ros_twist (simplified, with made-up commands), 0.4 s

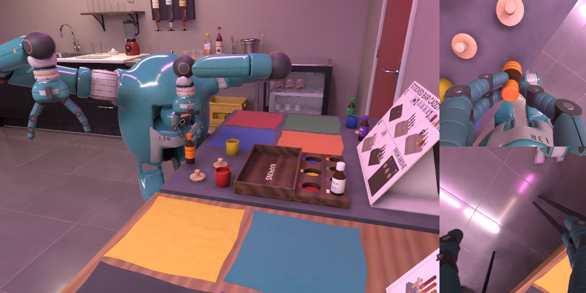R 329 -380 192, 0 0 -100, 0 100 0, 126, tips 0 -75 146, 12 74 147, -12 74 147. L 332 2 109, 0 0 -100, -17 -99 0, 11, tips 0 14 145, 12 -13 146, -12 -14 147. Base. Camera 1298 -259 485, -86 33 -38, 37 93 -2

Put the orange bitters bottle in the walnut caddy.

right_twist: {linear: {x: 0.000, y: 0.000, z: 0.000}, angular: {x: 0.00, y: 0.00, z: 0.00}}
right_gripper: {position: 0.126}
right_thumb: {thumb_x: 0.000, thumb_y: 0.000, thumb_z: 0.000}
right_index: {index_x: 0.000, index_y: 0.000, index_z: 0.000}
right_middle: {middle_x: 0.000, middle_y: 0.000, middle_z: 0.000}
left_twist: {linear: {x: 0.020, y: 0.052, z: 0.131}, angular: {x: 0.00, y: 0.00, z: 0.00}}
left_gripper: {position: 0.000}
left_thumb: {thumb_x: 0.000, thumb_y: 0.000, thumb_z: 0.000}
left_index: {index_x: 0.000, index_y: 0.000, index_z: 0.000}
left_middle: {middle_x: 0.000, middle_y: 0.000, middle_z: 0.000}
cmd_vel: {linear: {x: 0.000, y: 0.000}, angular: {z: 0.000}}
